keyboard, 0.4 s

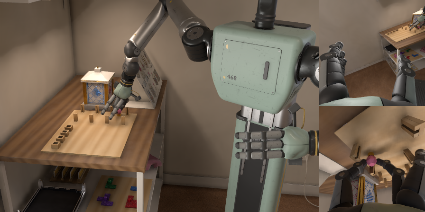R -182 676 1482, -28 95 12, -48 -3 -88, 19, tips 0 -20 144, 23 98 133, 0 17 146, -23 98 133. L 226 418 738, -94 17 30, 35 35 87, 126, tips 0 76 145, 23 -74 147, 0 -74 147, -23 -74 147. Base. Camera 1536, 1 40 92, 100 -2 0

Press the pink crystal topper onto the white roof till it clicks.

R> r12 x15 index 0 -7 5 ring 0 -8 5
